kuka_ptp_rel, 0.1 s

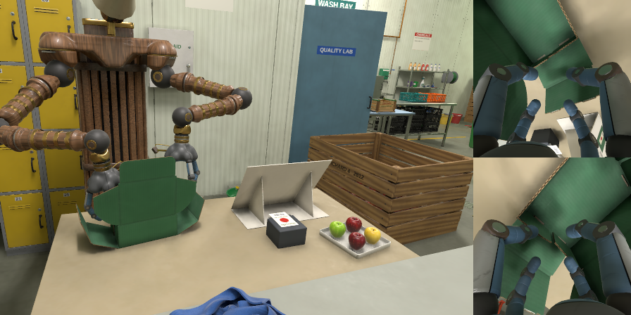R joints 38 65 -90 98 70 -87 55, 666 -85 105, -2 12 -99, 100 8 -1, 72, tips 0 -46 178, 46 0 179, 1 46 179, -45 0 179. L joints 51 81 -100 116 70 -77 83, 641 182 169, 16 -7 -98, -95 -28 -14, 73, tips 0 46 179, 46 0 179, 0 -46 179, -46 0 178. Torso joints 374. Base. Camera 1842 -153 682, -86 42 -29, 42 91 5

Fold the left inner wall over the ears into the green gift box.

R: PTP_REL {A1 0.00, A2 -0.04, A3 -0.04, A4 -0.04, A5 -0.04, A6 0.05, A7 -0.03}
R: GRIP(82.1)
R: SET_thumb({thumb_x 0.0, thumb_y 1.0, thumb_z 0.3})
R: SET_middle({middle_x -1.3, middle_y -0.4, middle_z 0.9})
L: PTP_REL {A1 2.86, A2 -0.90, A3 0.60, A4 -1.16, A5 2.92, A6 0.91, A7 -0.02}
L: GRIP(72.5)
